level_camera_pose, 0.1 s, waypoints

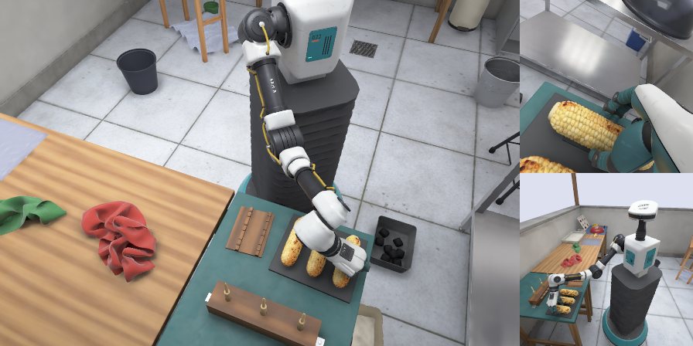R 245 953 433, 9 97 21, 91 0 -41, 41, tips 15 18 124, 23 74 125, 6 73 125, -10 40 61, -21 39 55. Base. Camera 989, 0 79 61, 100 0 0
R561738358509597521591500459041t500500500i500500500m500500500r500500500l500500500 B500500500

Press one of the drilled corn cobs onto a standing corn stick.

R561738358509597521591500459026t503540487i498479495m499481494r500500498l501500499
